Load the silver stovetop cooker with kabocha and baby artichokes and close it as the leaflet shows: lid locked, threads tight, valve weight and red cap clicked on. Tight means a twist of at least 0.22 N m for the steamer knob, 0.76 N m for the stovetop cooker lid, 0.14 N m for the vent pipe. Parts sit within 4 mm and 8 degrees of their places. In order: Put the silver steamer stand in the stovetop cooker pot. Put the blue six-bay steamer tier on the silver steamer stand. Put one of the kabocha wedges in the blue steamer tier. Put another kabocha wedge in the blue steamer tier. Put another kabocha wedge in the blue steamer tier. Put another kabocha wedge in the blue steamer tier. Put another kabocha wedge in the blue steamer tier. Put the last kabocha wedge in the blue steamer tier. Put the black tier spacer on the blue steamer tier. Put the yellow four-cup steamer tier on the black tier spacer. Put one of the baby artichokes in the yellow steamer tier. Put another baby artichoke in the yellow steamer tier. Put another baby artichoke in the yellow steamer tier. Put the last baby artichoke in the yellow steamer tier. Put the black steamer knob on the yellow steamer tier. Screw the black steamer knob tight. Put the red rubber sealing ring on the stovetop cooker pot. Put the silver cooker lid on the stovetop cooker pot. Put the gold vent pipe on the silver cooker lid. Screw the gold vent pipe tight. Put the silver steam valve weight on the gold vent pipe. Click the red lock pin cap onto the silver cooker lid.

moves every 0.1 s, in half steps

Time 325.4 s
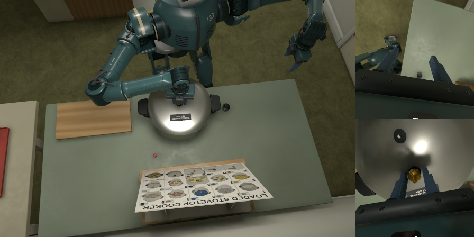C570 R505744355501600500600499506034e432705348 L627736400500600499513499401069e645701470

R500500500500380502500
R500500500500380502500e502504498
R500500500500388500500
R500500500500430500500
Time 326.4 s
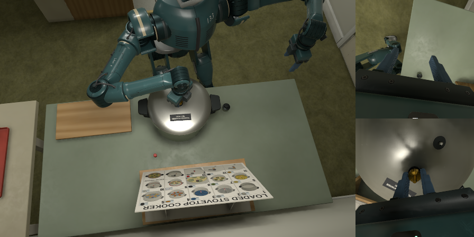C570 R505744355500600500560500580025e433707348 L627736400500600499513499401069e645702470

R500500500500548500500
R500500500500594500500
R500500500500614500500
R500500500500616500500e498488502
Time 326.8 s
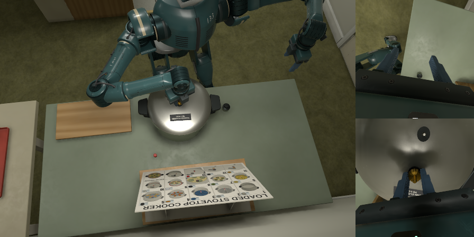C570 R505744355500600500593500538025e432706348 L627736400500600499513499401069e645702470

R500500500500618500500
R500500500500618500500
R500500500500616500500e497482504
R500500500500616500500
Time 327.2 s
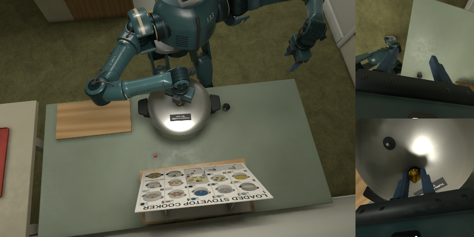C570 R505744355500600500589500455025e432704349 L627736400500600499513499401069e645701470

R502500500500616500500
R502500500500618500500
R502500500500616500500
R502500500500616500500
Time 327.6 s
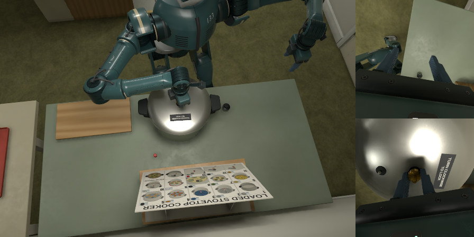C570 R505744355500600500525500403025e431702349 L627736400500600499513499401069e645701470

R502500500500616500500e496482503
R502500500500610500500
R502500500500570500500
hold
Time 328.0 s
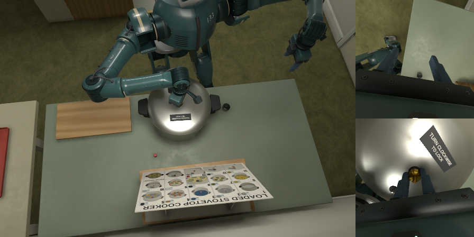C570 R505744355500600500456500410025e431699350 L627736400500600499513499401069e645701470

R502500500500506500500
hold
hold
R502500498500514500500
